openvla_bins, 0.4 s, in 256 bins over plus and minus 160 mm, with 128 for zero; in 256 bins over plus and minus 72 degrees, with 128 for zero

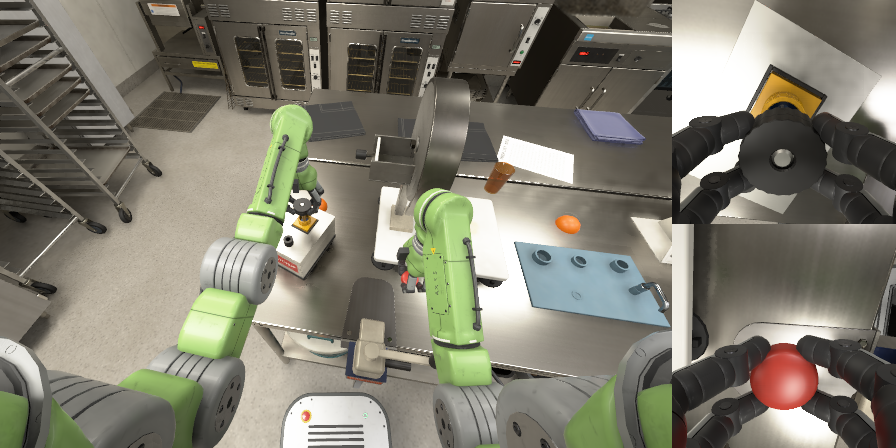R 184 135 663, 0 60 80, 1 80 -60, 15, tips 19 -15 146, 18 15 146, -18 17 145, -18 -17 145. L -94 -50 753, 0 61 80, 100 4 -3, 33, tips 19 24 146, 18 -25 146, -18 -24 146, -18 22 146. Base. Head 0 53. Camera 770, 0 -60 -80

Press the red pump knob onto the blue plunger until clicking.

128 128 128 128 128 128 0 128 128 128 128 128 129 128 128 128 128 128 129 128 140 144 128 128 128 36 128 128 128 128 128 128 128 128 128 128 128 128 128 128 128 128 128
